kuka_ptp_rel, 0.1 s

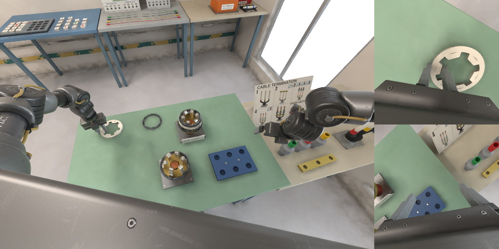R joints 93 41 -116 120 -62 -34 -14, 518 -274 204, 42 -1 -91, -4 -100 0, 110. L joints 67 49 -114 48 -49 14 -47, 495 591 14, 0 0 -100, 58 -82 -1, 26. Torso joints 922. Base. Camera 121 14 757, 56 11 -82, 19 -98 0

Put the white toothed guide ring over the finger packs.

R: PTP_REL {A1 0.02, A2 -0.01, A3 -0.01, A4 0.05, A5 -0.04, A6 -0.02, A7 0.07}
L: PTP_REL {A1 0.00, A2 0.04, A3 0.01, A4 0.05, A5 0.01, A6 -0.02, A7 0.00}
L: GRIP(0.0)
